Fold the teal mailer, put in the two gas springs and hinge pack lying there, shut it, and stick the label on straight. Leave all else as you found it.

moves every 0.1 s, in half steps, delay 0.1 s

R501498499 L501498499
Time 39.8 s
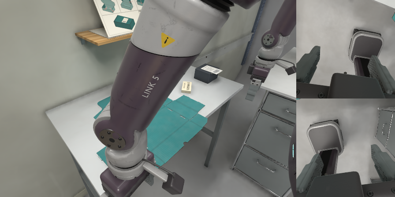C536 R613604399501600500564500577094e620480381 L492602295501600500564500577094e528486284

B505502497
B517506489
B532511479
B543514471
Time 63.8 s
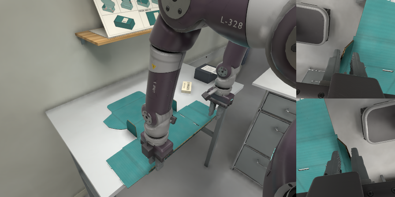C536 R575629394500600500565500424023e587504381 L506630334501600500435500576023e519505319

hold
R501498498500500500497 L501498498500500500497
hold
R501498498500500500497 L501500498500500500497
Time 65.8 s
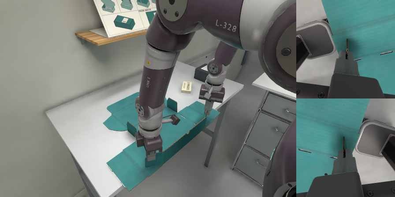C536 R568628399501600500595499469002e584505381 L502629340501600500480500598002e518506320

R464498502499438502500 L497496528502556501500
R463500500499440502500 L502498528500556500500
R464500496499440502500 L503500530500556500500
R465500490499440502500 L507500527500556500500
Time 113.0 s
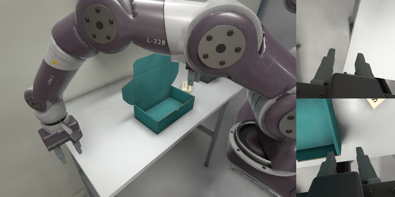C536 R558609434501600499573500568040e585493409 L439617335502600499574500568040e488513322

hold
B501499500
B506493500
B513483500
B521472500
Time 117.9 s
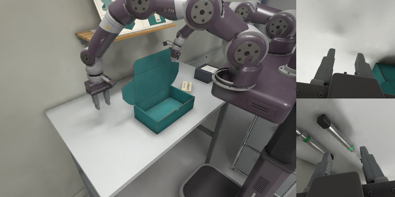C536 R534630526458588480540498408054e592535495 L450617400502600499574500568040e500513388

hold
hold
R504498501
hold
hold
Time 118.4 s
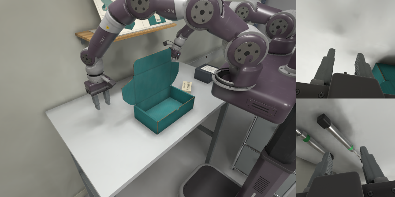C536 R534630526458588480540498408054e592535495 L450617400502600499574500568040e500513388

hold
R496520492500502500500
R488542486
R485550487500502500500
R486542492
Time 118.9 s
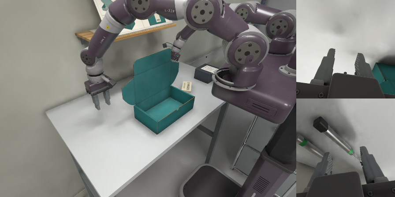C536 R532636524458589480539498408054e590542494 L450617400502600499574500568040e500513388

R494524495
R500508497
hold
R504498498500500500460
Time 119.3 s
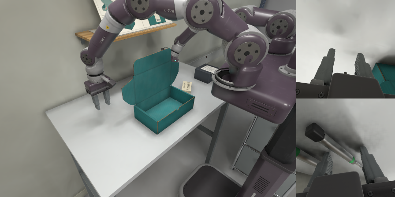C536 R531640524458589481539498408054e589545494 L450617400502600499574500568040e500513388

R503498500500500500460
R501498498500500500460
R504498498500500500486
hold
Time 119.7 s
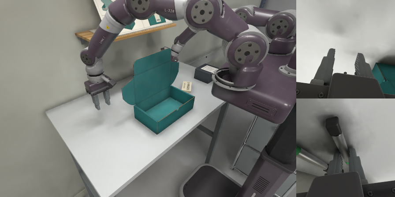C536 R531640524458589481539498408015e589545494 L450617400502600499574500568040e500513388

hold
hold
hold
R525466493500498500500
R550436482501494498500
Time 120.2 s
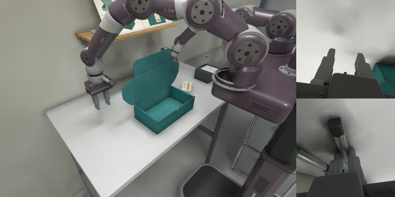C536 R531640524458589480539498408014e589545494 L450617400502600499574500568040e500513388

R568430460502488497500
R577446437502482494500
R579454428503480492500
R579456428503480492500
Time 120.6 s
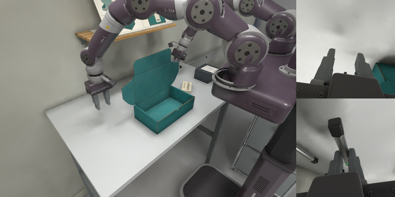C536 R545628514461590479547500412014e593524493 L450617400502600499574500568040e500513388

R580458427503480492500
R580458427503480492500
R580458427503480492500
R578458426502482494500
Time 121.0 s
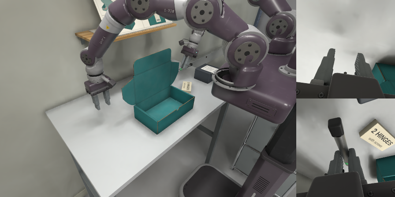C536 R560619500469592478558500419014e598507487 L450617400502600499574500568040e500513388

R568460419500484493500
R555464409500484493500
R528474399501488496500
R504484392
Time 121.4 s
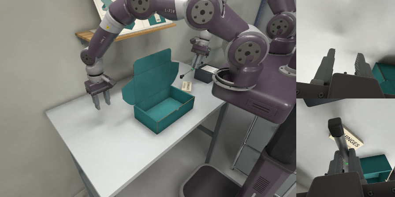C536 R573611480475594476567499426014e603492475 L450617400502600499574500568040e500513388

R486490389498498499500e474482437
R480492392e471486435
R473492394
R467494395
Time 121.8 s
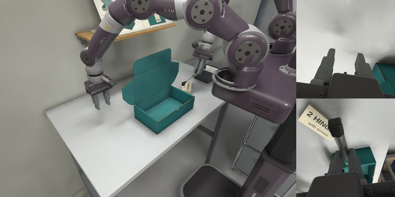C536 R569610460476594476568499427014e599489465 L450618400502600499574500568040e500513388

R452496402
R438498411
R422500424
R412504434
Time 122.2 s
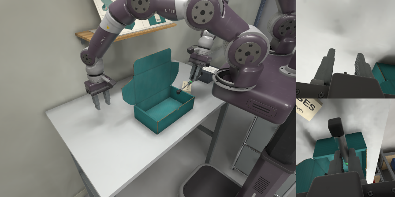C536 R558610441476594476568499427014e593489450 L450617400501600499574500568040e500513388

R408504439
R408504439
R408504439
R413512442
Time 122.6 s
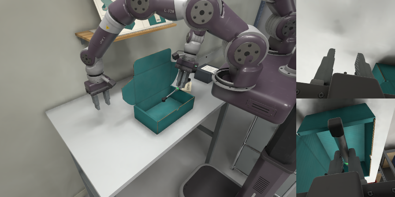C536 R539612429477594476568498427014e581493440 L450617400501600499574500568040e500513388

R437542457
R464576474
R485598489
R498602496
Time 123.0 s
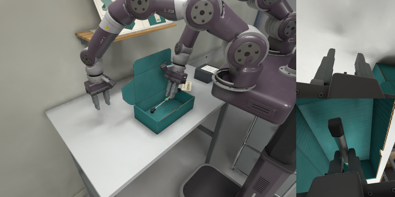C536 R527623421477594476568498427014e572504434 L450617400501600499574500568040e500513388

R503578500
R503550500
R503524500
hold
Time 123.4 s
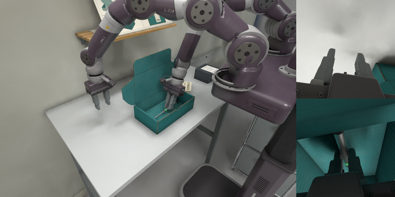C536 R527638421476594475568498427014e567519434 L450617400502600499574500568040e500513388

hold
hold
R502502501
R499506504500500500513
R499506504
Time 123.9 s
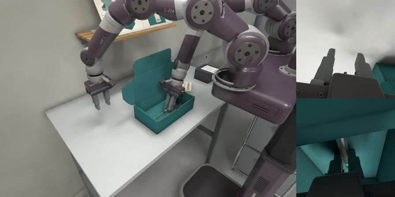C536 R526639421476594475568498427014e567521435 L450617400502600499574500568040e500513388

hold
hold
R504490501
R508454499
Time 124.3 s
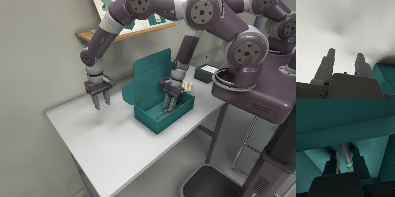C536 R526640422476594475568498427027e567522435 L450617400502600499574500568040e500513388

R514414498
R520396500502498501500
R530400507504494501511
R556430525510482503500
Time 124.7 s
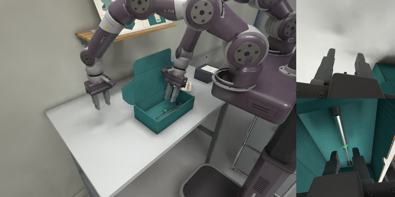C536 R528623422475594476569500427028e571508434 L450617400502600499574500568040e500513388

R582460544515472506510
R596478555520466507500
R600484557523464506510
R598486559523464506500
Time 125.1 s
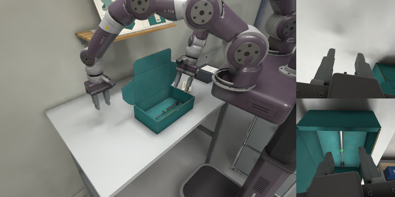C536 R544614431475595482581511443059e583496438 L450617400502600499574500568040e500513388

R593490562523464506506
R575496577524462508500
R552502592526458509500
R520510603526460509500
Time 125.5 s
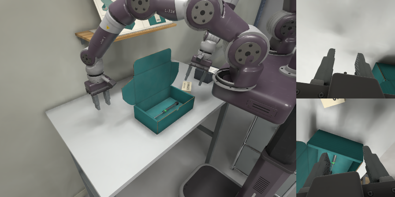C536 R560613445472596490592524469064e601493442 L450617400502600499574500568040e500513388

R492516607525462506500
R478518610525464506500
R473518609524464508500
R474518607523464509500e491536553
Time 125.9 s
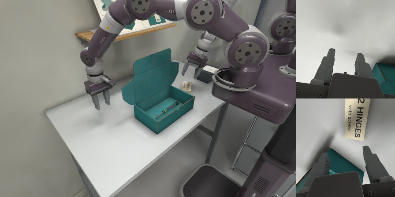C536 R558616467468595498595532500064e604498451 L450618400502600499574500568040e500513388

R474518607523464509500e493540551 Le500498500
R473518609525464510500
R473518606523466509500
R473516606523466509500
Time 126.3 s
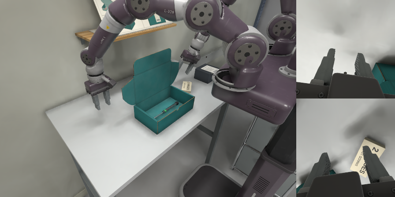C536 R552620489462592503589535529064e603507462 L450617400502600499574500568040e500513388

R473516606525464510500
R470516607526460511500
R471516602529458511500
R471514592531454512500
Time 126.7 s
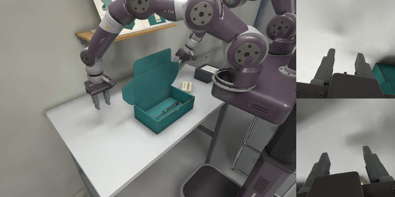C536 R546624510455589507574534558064e603519472 L450617400501600499574500568040e500513388

R470512582532452513500
R470510572532450513500
R472510563532450513500
R471508561534450515500
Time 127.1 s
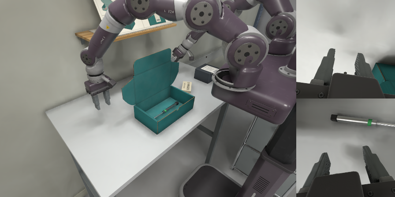C536 R539627527445583507546524585064e603533480 L450617400501600499574500568040e500513388

R472508559534450515500e499568539 Le499500502
R474508557532450513500e493560547 Le499498502
R476510554529454514500e489556549 Le499498502
R485506534520470510500
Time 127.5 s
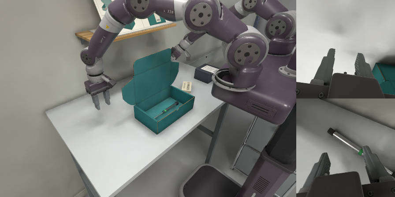C536 R533629539436576503511506599064e603546488 L450617400501600499574500568040e500513388

hold
hold
hold
hold
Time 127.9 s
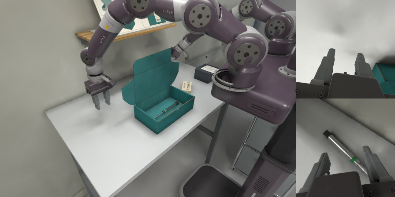C536 R531630542433574501502500600064e602551491 L450617400501600499574500568040e499512388

hold
R486520495500496500500
R470540491500492500500e477546508 Le499500502
R467548491
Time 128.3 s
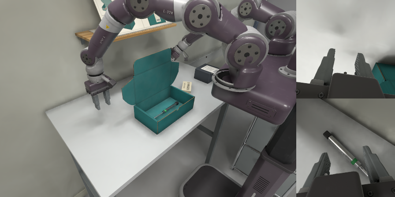C536 R528634541433575499499500600064e600556492 L450617400501600499574500568040e499512388

R474538496
R487520498
R498506499
hold
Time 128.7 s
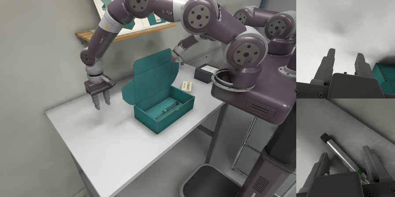C536 R524640541433575499498500600064e598562492 L450617400502600499574500568040e499512388

R504498498500500500460
R503496500500500500460
R503498500500500500460
R503498500500500500479
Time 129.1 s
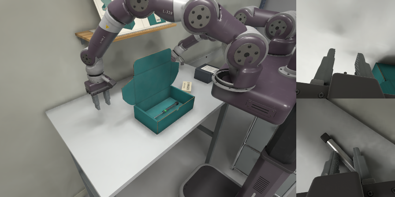C536 R524639541433574499498500600025e598563492 L450617400502600499574500568040e499512388

hold
hold
hold
R502504497500502500494
hold
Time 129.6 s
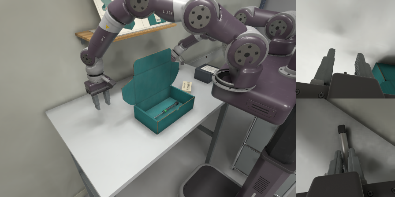C536 R524639541433574499498500600014e598562492 L450617400502600499574500568040e499512388

hold
R530474482500496497500
R557448462502490494500
R568440436504482491500
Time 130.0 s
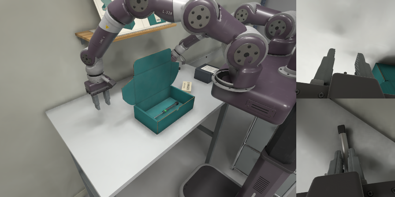C536 R527636539434575499497499600014e599559492 L450618400502600499574500568040e499512388

R569456411504474488500
R566462402503470485500
R563464402503470485500
R563466402503472485500
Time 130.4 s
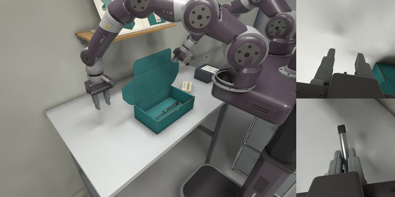C536 R541627522441581491480496598014e604538485 L450617400502600499574500568040e499512388

R561466401503472485500
R556466398502474487500
R550466396504478488500
R546466392503480490500
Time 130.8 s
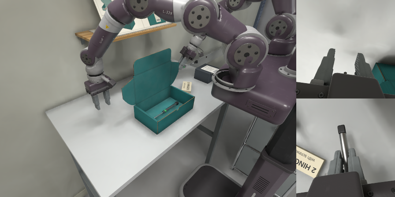C536 R553620501451586484463496593014e609522474 L450617400502600499574500568040e499512388

R541466392501480491500e513434448 Le499504502
R538466392501482491500
R537466394501482491500
R534468391501482491500
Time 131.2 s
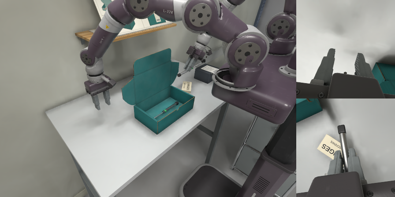C536 R561614480459589482451496587014e613509462 L450617400502600499574500568040e499513388

R528468389501484491500
R505476390500486493500
R478486393499488494500
R452496399499490494500
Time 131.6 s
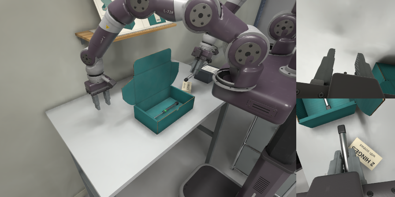C536 R563609457466592479442497582014e617500449 L451617400502600499574500568040e499513388

R436500407500492497500
R428502411498494499500
R425502412498494499500
R428502411500494500500
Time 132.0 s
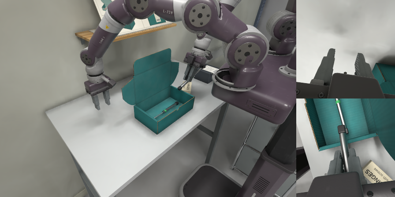C536 R550609439471593478438499579014e607499442 L450617400502600499574500568040e499513388

R427502410500494500500
R427502410500494500500
R425504412498494499500
R427508413498494499500
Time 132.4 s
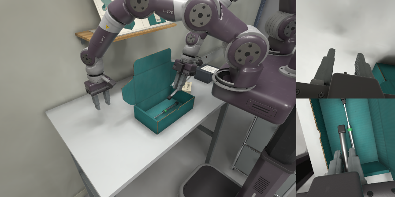C536 R534611421473594478435499576014e594501434 L450617400501600499574500568040e499512388

R434516418498496499500
R453550442500496500500
R478584469
R494606491
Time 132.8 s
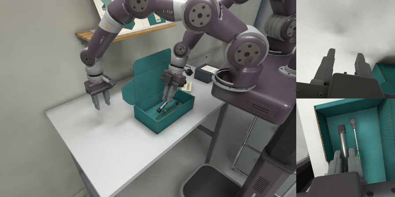C536 R522619407476594478432500574014e582509426 L450617400501600499574500568040e499512388

R501606498
R504584501
R504552501
R504524501
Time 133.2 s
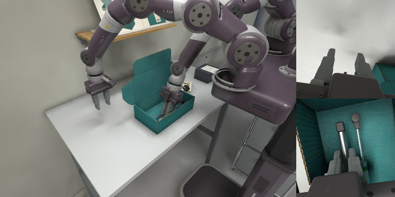C536 R521638406475594477432500574014e577527424 L450617400501600499574500568040e499512388

R503508500
hold
hold
R496502492
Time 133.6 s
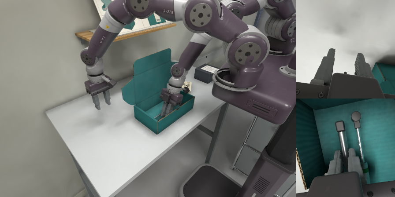C536 R521639407475594477432500573014e577529425 L450617400502600499574500568040e499513388

R491500486500502500513
hold
hold
hold
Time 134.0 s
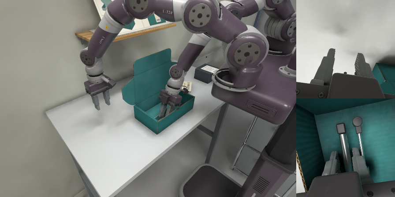C536 R519640405475594477433500574027e575530423 L450618400502600499574500568040e499513388

R503490500
R502454501
R502414501500498500504
R508396506
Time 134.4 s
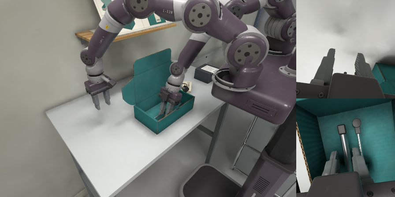C536 R519633405474594477433500574028e576527423 L450617400502600499574500568040e499512388

R521402512501498498516
R546430536501496498500
R568464559501492498517
R582482571501490498500
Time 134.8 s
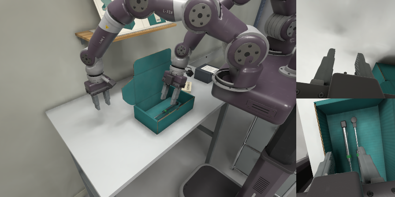C536 R525617410475594477431500572061e582510426 L450617400502600499574500568040e499512388

R585488574502490497513
R585492574504490498500
R582498574504488498504
R580506577502486497500
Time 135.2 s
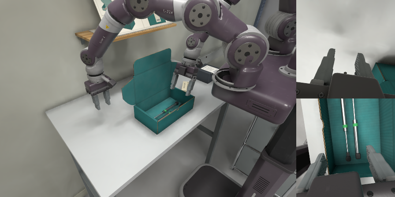C536 R542614425477594476426499567081e594504434 L450617400502600499574500568040e499513388

R578514581502484497500
R575520581504482498500
R571524583505482496500
R563528587505480496500
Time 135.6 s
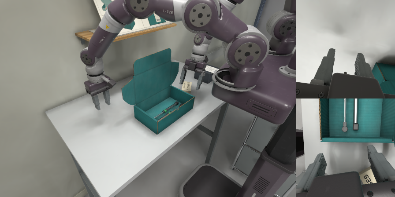C536 R557617441481595475418499558081e603504443 L450617400502600499574500568040e499513388

R549530592505476496500
R528532599507472497500
R507532603508470496500
R494530604508468496500
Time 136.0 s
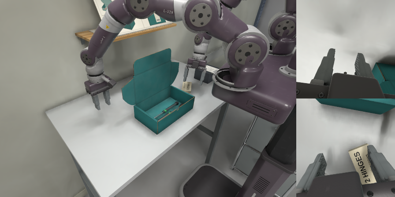C536 R564624460487596475409499542081e604509454 L450617400501600499574500568040e499513388

R490528596508468496500
R494518563507480497500
hold
hold
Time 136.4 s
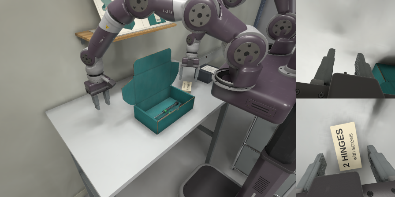C536 R562628477494597476403500526081e599517464 L450618400502600499574500568040e499513388

R504498498
R502502501500500500500
R500526500
R500548497
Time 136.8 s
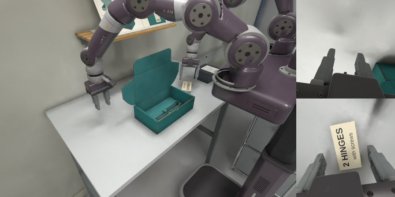C536 R562629477494597477403500526081e599517464 L450617400502600499574500568040e499512388

R500556493
R501546491
R502526494
hold
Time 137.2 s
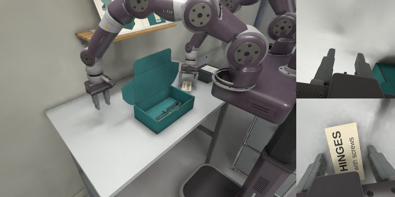C536 R562640475494597477403501526081e596525466 L450617400502600499574500568040e499513388

hold
R504498501500502500468
hold
hold
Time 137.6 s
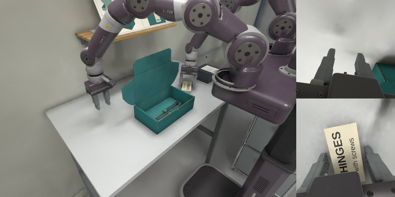C536 R562640475494597477404500527056e595526466 L450617400502600499574500568040e499512388

hold
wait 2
R508460489500506500500
R511424474500512500500
R516414447499522502500
